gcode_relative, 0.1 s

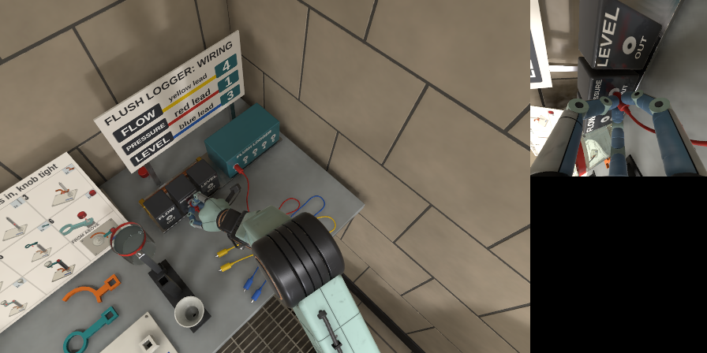R 634 -85 63, 82 10 -57, -57 26 -78, 8, tips 0 -8 143, 13 6 146, -12 5 146. Base. Camera 200 61 995, 34 -33 -88, -72 -70 -1

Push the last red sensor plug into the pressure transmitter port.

G91 G1 X0.0 Y0.0 Z0.0 A0.0 B0.0 C0.0 S0.0
M100 (thumb) 0.0 5.0 -3.0
M100 (index) -7.8 -4.6 -6.9
M100 (middle) 8.5 -3.8 -6.6
